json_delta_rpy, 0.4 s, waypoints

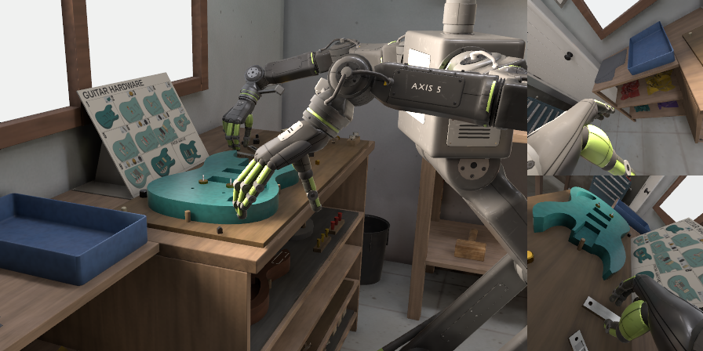R 488 -504 51, 0 0 -100, 59 81 0, 31, tips 15 24 125, 23 70 126, 6 70 125, -10 40 66, -22 39 60. L 419 420 185, 0 0 -100, -99 -11 0, 96, tips 15 12 123, 21 -106 124, 4 -106 125, -13 -107 122, -28 -104 102. Base. Camera 468 1281 496, -3 -96 -29, -100 3 1

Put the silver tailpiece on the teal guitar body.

{"right": {"position": {"x": -0.1, "y": 0.0, "z": -21.4}, "rotation": {"roll": 0.1, "pitch": 0.0, "yaw": -0.1}, "thumb": {"thumb_x": 0.0, "thumb_y": -0.3, "thumb_z": 0.0}, "index": {"index_x": 0.0, "index_y": 0.2, "index_z": 0.0}, "middle": {"middle_x": 0.0, "middle_y": 0.5, "middle_z": 0.1}, "ring": {"ring_x": 0.0, "ring_y": 0.0, "ring_z": 0.1}, "little": {"little_x": 0.2, "little_y": 0.0, "little_z": 0.1}}, "left": {"position": {"x": -0.1, "y": 0.0, "z": 0.1}, "rotation": {"roll": -0.1, "pitch": 0.0, "yaw": 0.0}}}
